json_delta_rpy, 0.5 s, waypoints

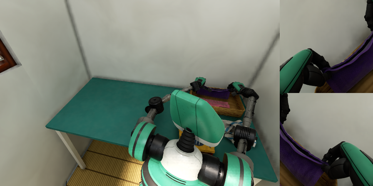R 882 -200 921, 49 25 -84, 74 40 55, 0, tips 17 43 123, 22 58 125, 3 55 124, -12 51 122, -28 54 109. L 848 12 921, 54 -8 -83, -83 12 -55, 1, tips 16 -41 123, 22 -58 126, 4 -56 125, -12 -51 122, -28 -52 109. Base. Camera -263 0 1651, 68 39 -62, 47 -88 -4

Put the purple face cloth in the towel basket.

{"right": {"position": {"x": -34.1, "y": -4.5, "z": -33.2}, "rotation": {"roll": -4.5, "pitch": 8.8, "yaw": 0.0}, "thumb": {"thumb_x": 0.7, "thumb_y": 19.2, "thumb_z": -9.1}, "index": {"index_x": -1.8, "index_y": -14.3, "index_z": -5.5}, "middle": {"middle_x": 0.6, "middle_y": -4.9, "middle_z": -2.1}, "ring": {"ring_x": 0.0, "ring_y": 0.4, "ring_z": 0.0}}, "left": {"position": {"x": -33.1, "y": -5.3, "z": -32.4}, "rotation": {"roll": 1.7, "pitch": 9.5, "yaw": 0.2}, "grip": 0.00, "thumb": {"thumb_x": 2.0, "thumb_y": -21.5, "thumb_z": -9.5}, "index": {"index_x": -1.4, "index_y": 15.5, "index_z": -6.1}, "middle": {"middle_x": 0.6, "middle_y": 7.6, "middle_z": -3.6}, "ring": {"ring_x": 0.0, "ring_y": -0.4, "ring_z": 0.0}, "little": {"little_x": 0.1, "little_y": -0.4, "little_z": 0.0}}, "base": {"forward": -0.1, "left": 0.0, "turn_left": 0.0}}
